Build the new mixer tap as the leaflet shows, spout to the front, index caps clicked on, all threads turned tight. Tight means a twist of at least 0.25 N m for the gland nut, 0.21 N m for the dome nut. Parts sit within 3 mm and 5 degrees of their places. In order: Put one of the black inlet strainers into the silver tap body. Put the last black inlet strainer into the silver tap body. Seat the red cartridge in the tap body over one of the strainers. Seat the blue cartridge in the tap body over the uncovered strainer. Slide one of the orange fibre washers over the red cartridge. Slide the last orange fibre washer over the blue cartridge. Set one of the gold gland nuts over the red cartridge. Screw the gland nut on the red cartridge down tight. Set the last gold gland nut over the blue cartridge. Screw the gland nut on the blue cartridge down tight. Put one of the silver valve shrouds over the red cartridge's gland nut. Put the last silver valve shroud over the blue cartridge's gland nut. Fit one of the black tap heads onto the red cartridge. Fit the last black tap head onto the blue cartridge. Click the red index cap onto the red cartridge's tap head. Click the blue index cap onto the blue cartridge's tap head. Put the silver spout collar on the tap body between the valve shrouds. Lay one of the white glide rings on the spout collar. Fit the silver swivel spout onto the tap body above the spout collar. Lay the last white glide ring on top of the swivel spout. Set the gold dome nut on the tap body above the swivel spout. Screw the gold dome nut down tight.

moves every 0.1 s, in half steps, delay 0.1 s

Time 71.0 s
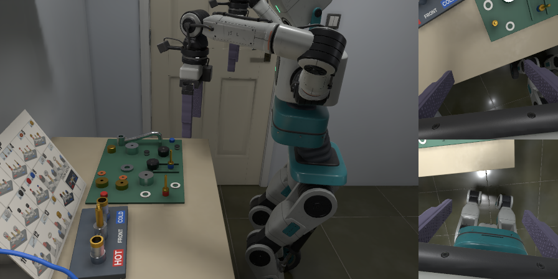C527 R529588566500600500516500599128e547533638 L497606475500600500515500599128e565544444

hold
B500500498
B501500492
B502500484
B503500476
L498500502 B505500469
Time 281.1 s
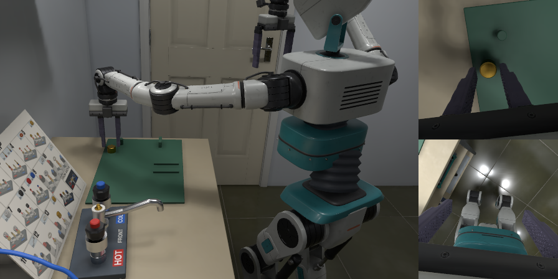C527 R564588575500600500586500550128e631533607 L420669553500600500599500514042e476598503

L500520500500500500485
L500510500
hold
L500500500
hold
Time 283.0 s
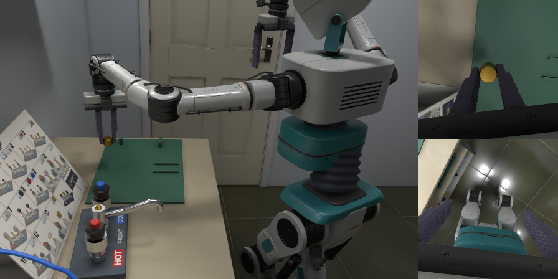C527 R564588575500600500586500550128e631533607 L426646518499600500591501540031e482587463

L523472373500476498500
L523474373500476498500e556464418
L523476373500476498500e555476428
L523480373500476498500e559476436
L523484373500478498500e558476444
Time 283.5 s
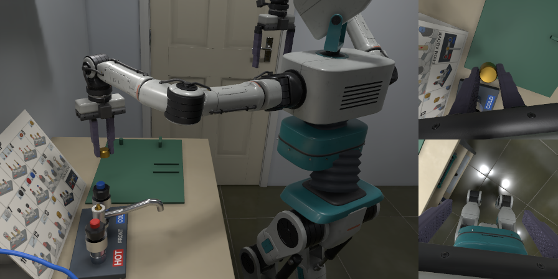C527 R564588575500600500586500550128e631533607 L432639486500600500581500559031e494579444

L522486372498478500500e558482450
L520490372498476500500
L521496374500476500500
L520502382500478500500
L517510397498482500500
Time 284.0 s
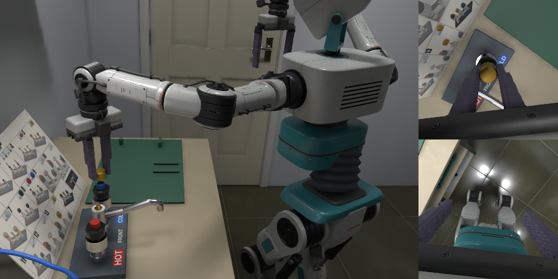C527 R564588575500600500586500550128e631533607 L439636451500600501566499575031e511574431

L513518428498486500500
L507520460498490500500
L503512483
L501504496
hold
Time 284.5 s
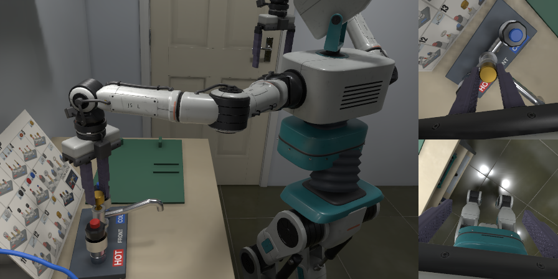C527 R564588575500600500586500550128e631533607 L442640433500600500556500583031e517574427

hold
L498506502
L498514502
L498518500
L500516500
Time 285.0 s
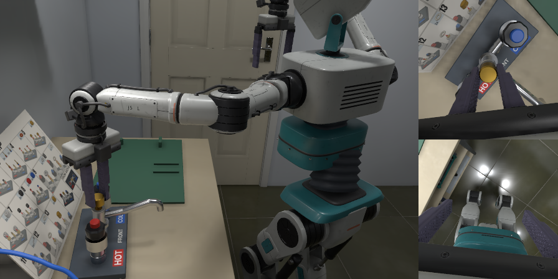C527 R564588575500600500586500550128e631533607 L442642434500600500557500582031e517575427

L500508500
hold
hold
L500502500500500500490
L500504500500506500500
L500504500500544500500
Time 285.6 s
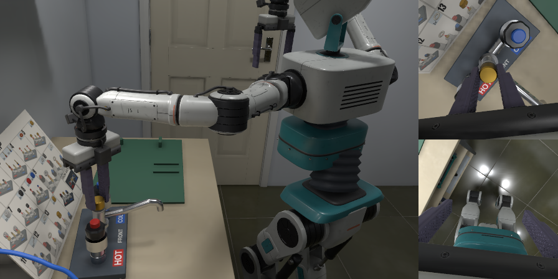C527 R564588575500600500586500550128e631533607 L442644434500600500557500582031e517575427

L500504500500584500500
L500504500500602500500
L500504500500606500500
L498504500500606500500
L498504500500606498500
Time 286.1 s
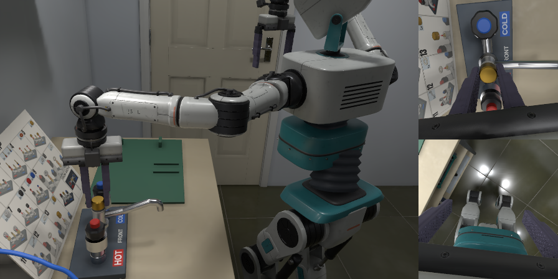C527 R564588575500600500586500550128e631533607 L442644434500600500600500505031e517577427

L498504500500606500500
L498504500500606500500
L498504498500606500500
L498504500500606500500
L496504501500606500500
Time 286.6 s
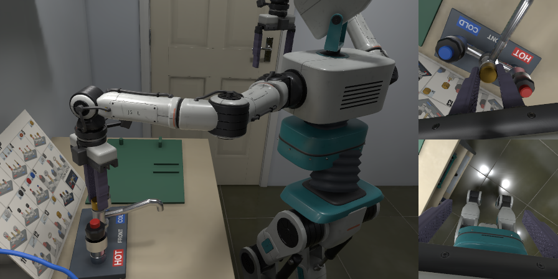C527 R564588575500600500586500550128e631533607 L442644434500600500558500418031e517578427

L496506501500598500510e494510501
L496506501500562500500
hold
hold
hold
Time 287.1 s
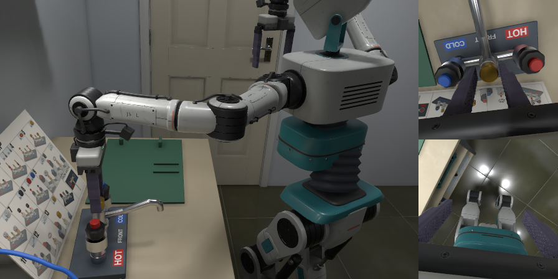C527 R564588575500600500586500550128e631533607 L441645434500600500514500401041e516579427

hold
hold
L500500500500452500500
L500498500500402500500
L500498500500386500500
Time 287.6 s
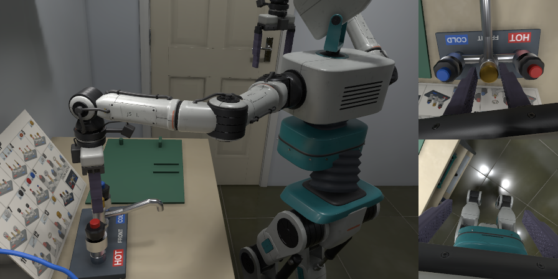C527 R564588575500600500586500550128e631533607 L441645434500600500549500413041e516578427

L500500500500384500500
L500502498500384500500
L500500500500384500500e500498500
L500500500500384500500
L500500500500386500500
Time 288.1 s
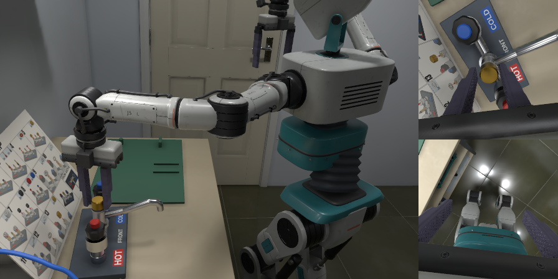C527 R564588575500600500586500550128e631533607 L441645434500600500600500505041e516577427

L502500500500386500500
L500500500500384500500
L500500500500384500500
L500500500500384500500e498498500
L500500500500384498500
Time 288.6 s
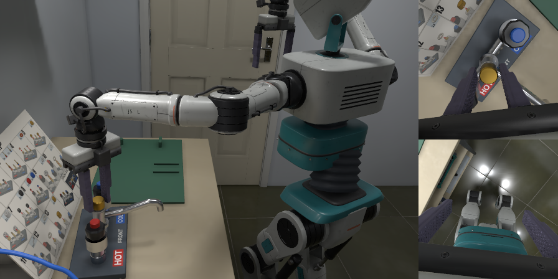C527 R564588575500600500586500550128e631533607 L441645433499600500550500586041e517575427

L500500502500384500500
L500500502500384500500
L500500500500384500500
L500500498500386500500
L500500500500386500500
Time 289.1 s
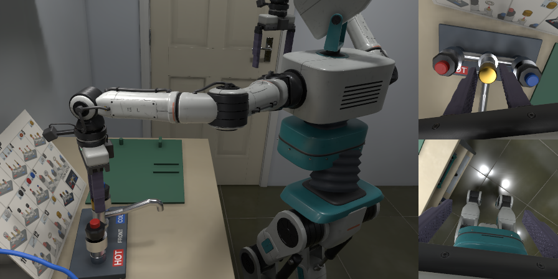C527 R564588575500600500586500550128e631533607 L441645434500600500445500584041e516573428

L500500500500384500500
L500500500500384500500
L500500500500384500500
L500500500500384502500e502494500
L500500500500384502500
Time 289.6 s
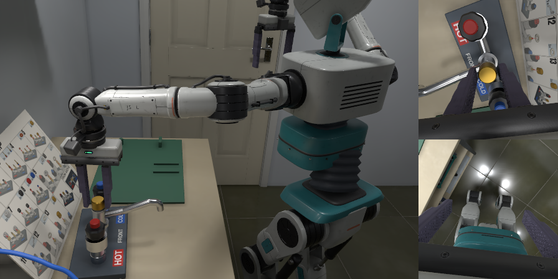C527 R564588575500600500586500550128e631533607 L441645434500600500401500488041e516570429

L500500500500384500500
L500500500500386500500
L500500500500394500460
L502500500500434500500
L500500500500476500500
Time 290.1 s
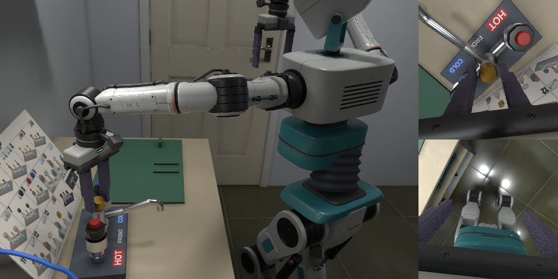C527 R564588575500600500586500550128e631533607 L442645434500600500459500409041e516567430

hold
hold
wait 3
L500500500500550500500
L500500500500600500500
L500500500500614500500
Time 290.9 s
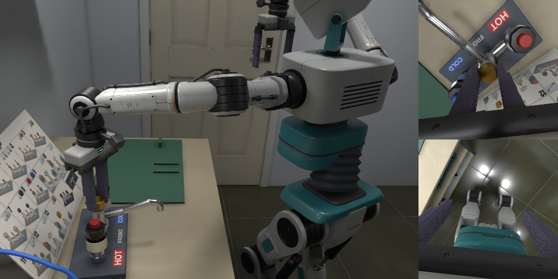C527 R564588575500600500586500550128e631533607 L442645434500600500449500414031e516567430

L500500500500614500500
L500500500500616500500
L498500500500616500500
L498500500500616500500
L498500500500616500500
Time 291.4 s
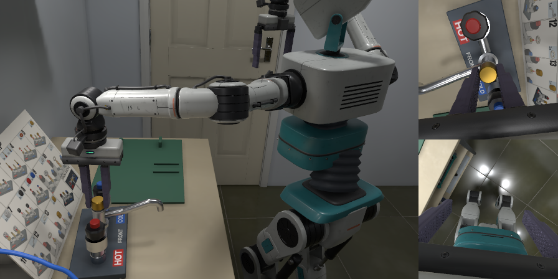C527 R564588575500600500586500550128e631533607 L442645434500600500400500506031e516570428

L498500500500616500500
L498500500500616500500
L498500500500616500500
L496500501500616500500
L496500501500616500500
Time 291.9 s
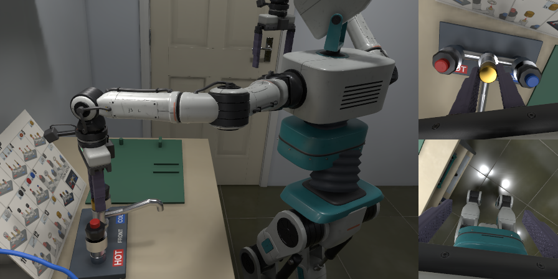C527 R564588575500600500586500550128e631533607 L442645433500600500461500592031e517573427

L496500501500616500500e498518498
L496500501500616500500
L496500503500614500500
L496500503500616500500
L496500503500616500500
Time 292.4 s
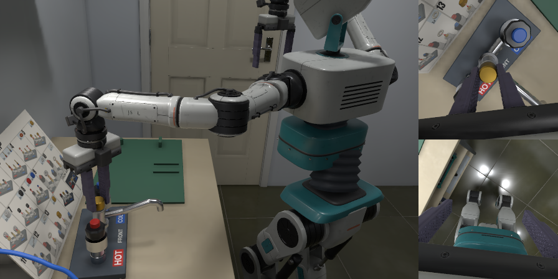C527 R564588575500600500586500550128e631533607 L442645433500600500565500576031e517576427

L496500503502616500500
L496500503502616500500
L498500502500616500500
L498500502500616500500
L498500502500616500500
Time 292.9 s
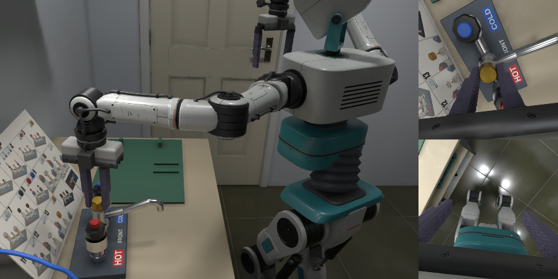C527 R564588575500600500586500550128e631533607 L442645433500600500597500476031e517578427

L498500502500616500500
L498500502500616500500
L498500502500608500510
L500500502500568500500
hold
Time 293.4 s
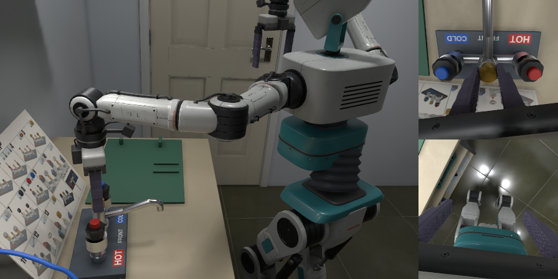C527 R564588575500600500586500550128e631533607 L442645433500600500518500402031e516579427

L500500500
hold
hold
hold
L500500500500452500500
L500500500500402500500e498502500
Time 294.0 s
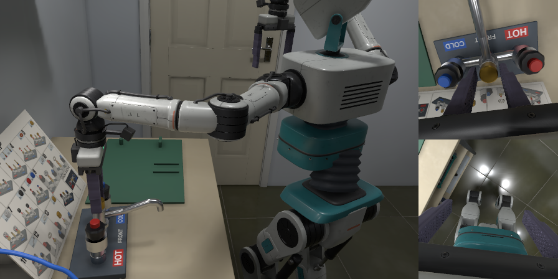C527 R564588575500600500586500550128e631533607 L442645434500600500519500402041e516579427

L500500500500386500500
L500500500500384500500
L500500500500384500500
L500500500500384500500
L500500500500384500500
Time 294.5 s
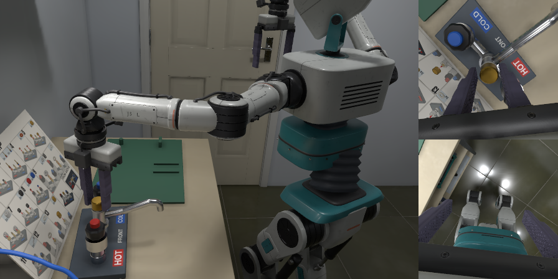C527 R564588575500600500586500550128e631533607 L441645434500600500596500472041e516578427

L500500500500384500500
L500500500500384500500
L500500500500384500500
L500500500500386500500e498500500
L500500500500386500500
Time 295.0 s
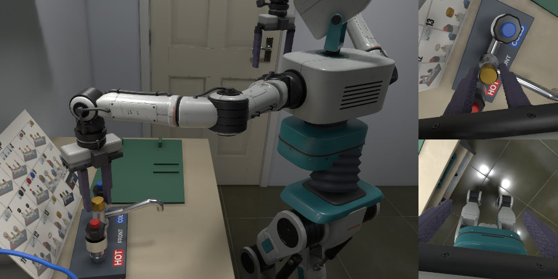C527 R564588575500600500586500550128e631533607 L441645434500600500568500573041e516576427

L500500500500384500500
L500500500500384500500
L500500500500384500500
L500500500500384500500
L500500500500384500500
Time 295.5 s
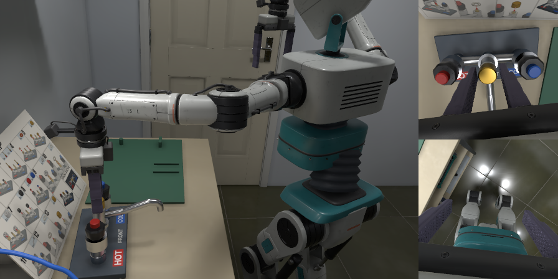C527 R564588575500600500586500550128e631533607 L441645434500600500465500594041e516574428

L500500500500384500500
L500500500500386500500
L500500500500386500500
L500500500500384502500
L500500500500384502500
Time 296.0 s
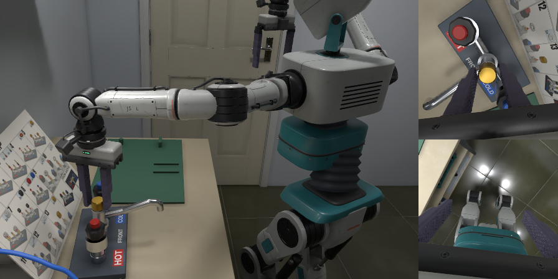C527 R564588575500600500586500550128e631533607 L441645434500600500401500511041e516571428

L502500500500384500500e500492502
L500500500500384500500
L500500500500384500500
L500500500500392500460
L500500500500434500500
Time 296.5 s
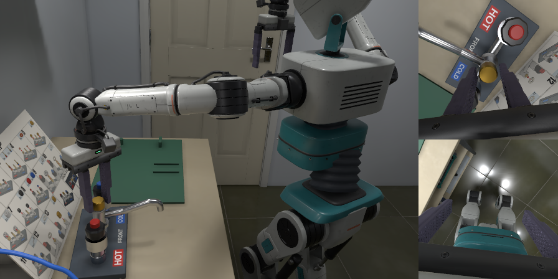C527 R564588575500600500586500550128e631533607 L442645434500600500446500416041e516568429

L500500500500478500500
hold
hold
hold
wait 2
L500500500500550500500
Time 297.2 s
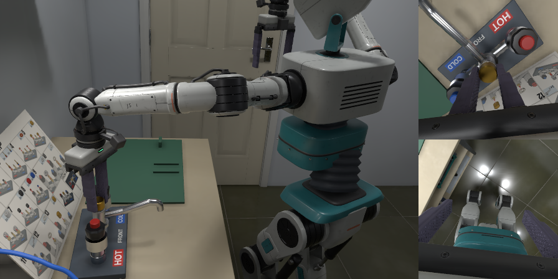C527 R564588575500600500586500550128e631533607 L441645434500600500463500407031e515567430

L500500500500598500500
L500500500500614500500
L500500500500616500500
L500500500500616500500
L500500498500616500500
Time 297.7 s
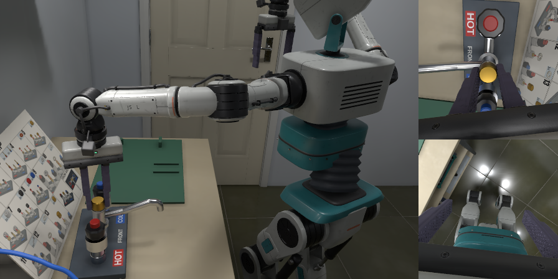C527 R564588575500600500586500550128e631533607 L442645434500600500404500474031e516569429

L498500498502616500500
L498500498500614500500
L498500498500614500500
L498500498500616500500
L496500499500616500500
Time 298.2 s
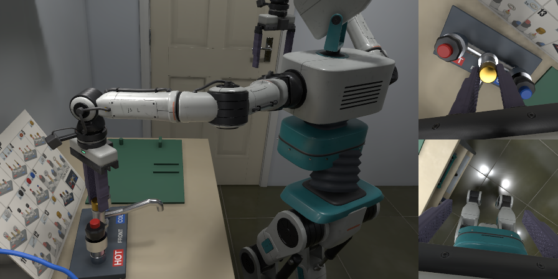C527 R564588575500600500586500550128e631533607 L442645434500600500433500574031e516572428

L496500501500616502500e499518496
L496500501500616502500
L496500501500616502500
L496500501500616500500
L496500501502616500500
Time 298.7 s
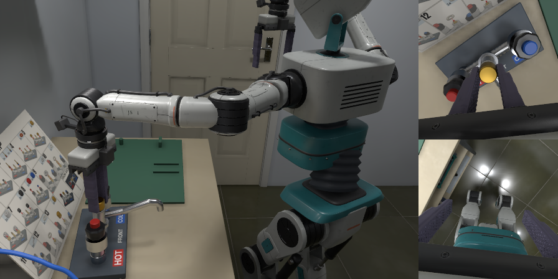C527 R564588575500600500586500550128e631533607 L442645433500600500537500593031e517576427

L496500503502616500500
L496500503502616500500
L496500503502616500500
L496500503502616500500
L498500502502616500500
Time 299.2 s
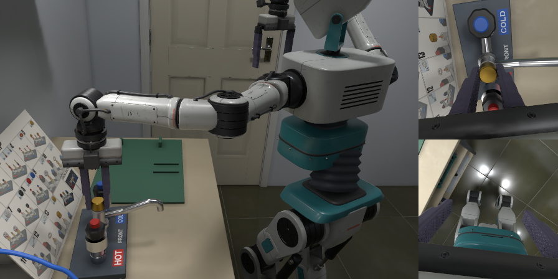C527 R564588575500600500586500550128e631533607 L442645433500600500600500509031e516577427

L498500502502616500500
L498500502500616500500
L498500502500616500500
L498500502500616500500
L500500502500608500510e496508501
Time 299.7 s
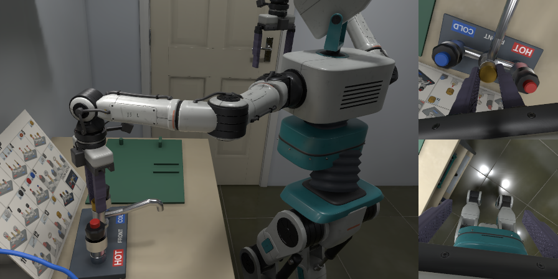C527 R564588575500600500586500550128e631533607 L442645433500600500552500415031e516578427

L500500502500566498500
L500498502500522500500
L500500500500504500500
hold
hold
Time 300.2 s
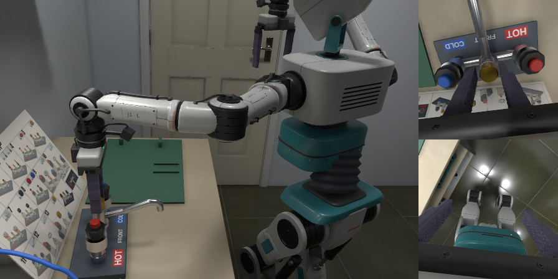C527 R564587575500600500586500550128e631534607 L441645434500600500514500401041e516579427

hold
hold
L500500500500450500500
L500500500500402500500
L500500500500386500500
L500500500500384500500
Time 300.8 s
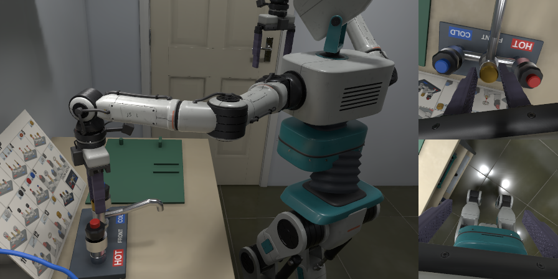C527 R564588575500600500586500550128e631534607 L441645434500600500558500418041e516579427

L500500500500384500500
L500500500500384500500
L500500500500384500500
L500500500500384500500
L500500500500384500500
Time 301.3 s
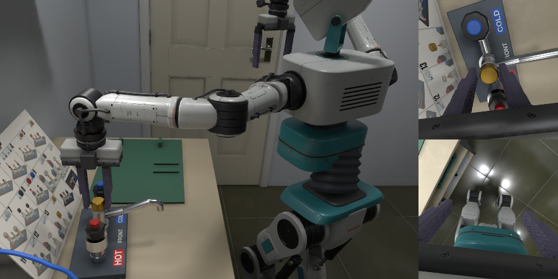C527 R564588575500600500586500550128e631534607 L441645434500600500596500527041e516576427

L500500500500386500500
L500500500500386500500
L500500500500384500500e498498500
L500500500500384500500
L500500500500384500500
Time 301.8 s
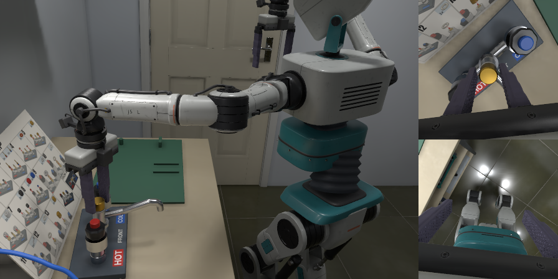C527 R564588575500600500586500550128e631534607 L441645434499600500530500595041e516575428

L502500500500384500500
L500500500500384500500
L500500500500384500500
L500500500500384500500
L500500500500386500500
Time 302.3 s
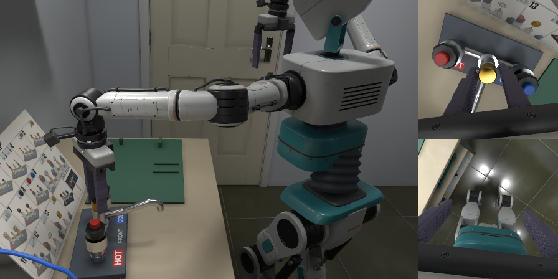C527 R564588575500600500586500550128e631534607 L441645434500600500428500569041e516572428

L500500500500386500500
L500500500500384500500
L500500500500384502500
L500500500500384502500
L500500500500384500500
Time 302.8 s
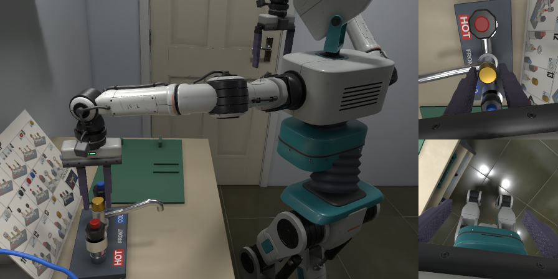C527 R564588575500600500586500550128e631534607 L441645434500600500406500467041e516568430

L500500498500384500500
L500500500500394500460
L502500500500434500500
hold
hold
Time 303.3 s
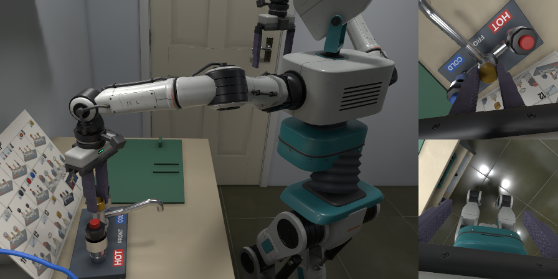C527 R564588575500600500586500550128e631534607 L442645434500600500463500407031e515564431

L500500500500500500500
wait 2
L500500500500550500500
L500500500500598500500
L500500500500614500500
L500500500500616500500
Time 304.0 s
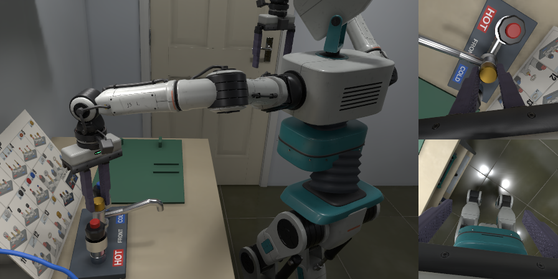C527 R564588575500600500586500550128e631534607 L442645434500600500424500435031e515565431

L498500500500616500500
L498500500502616500500
L498500500502616500500
L498500500500614500500
L498500500500614500500
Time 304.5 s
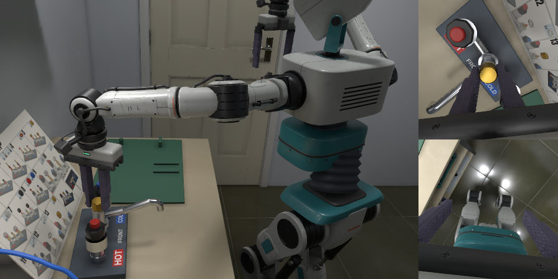C527 R564588575500600500586500550128e631534607 L442646434500600500412500548031e516570429

L498500500500616500500
L498500500500616500500
L496500501500616500500
L496500501500616500500
L496500501500616502500
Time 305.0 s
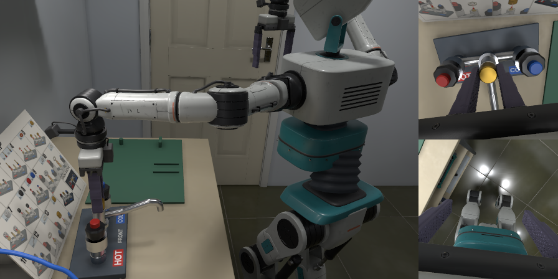C527 R564588575500600500586500550128e631534607 L442646433501600500493500600031e516573428

L496500501502616502500
L496500501502616500500
L496500503500616500500
L496500503500616502500
L498500502502616502500
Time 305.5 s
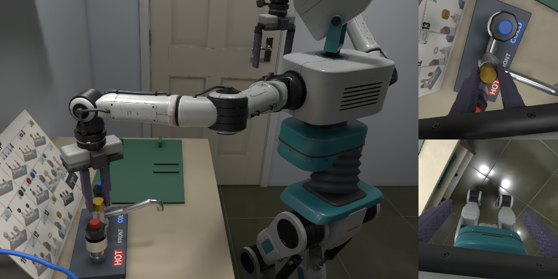C527 R564588575500600500586500550128e631534607 L442646433501600500586500551031e516575428

L498500502502616500500
L498500502500616500500
L498500502500616500500
L498500502500616500500e502516498
L498500502500616500500
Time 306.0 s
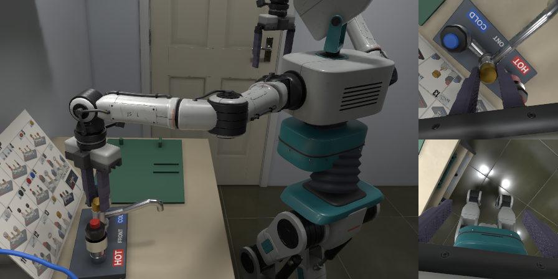C527 R564588575500600500586500550128e631534607 L442646433500600500584500446031e516577427

L498500502500616500500
L498500502500608500500
L498500502500568500500
hold
hold
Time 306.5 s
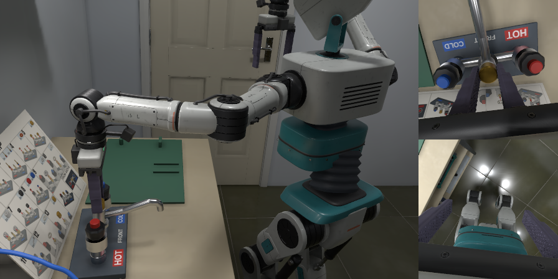C527 R564588575500600500586500550128e631534607 L442646433500600500514500401031e516579427

hold
L498500500500500500510
hold
hold
hold
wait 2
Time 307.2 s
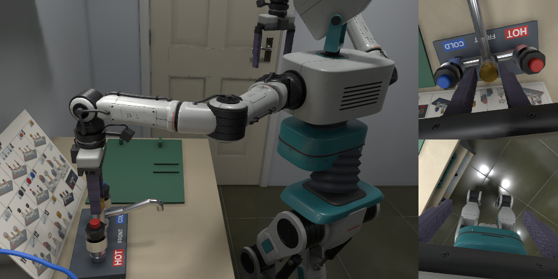C527 R564588575500600500586500550128e631534607 L441646434500600500514500401041e516579427

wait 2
L500500500500450500500
L500498500500402500500
L500498502500386500500
L500500502500384500500
L500502500500384500500
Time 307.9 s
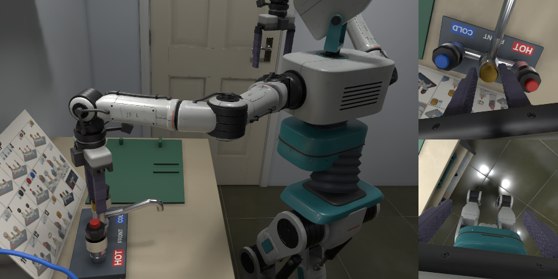C527 R564588575500600500586500550128e631534607 L441646434500600500567500425041e516578427

L500500498500384500500
L502500500500384500500
L502500500500384500500
L500500500500386500500
L498500500500386500500
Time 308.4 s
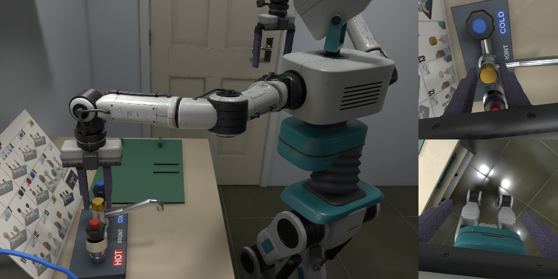C527 R564588575500600500586500550128e631534607 L442646434500600500596500527041e516576427

L500500500500384500500
L500500500500384500500e500500500
L500500500500384500500
L500500500500384500500
L500500500500384500500
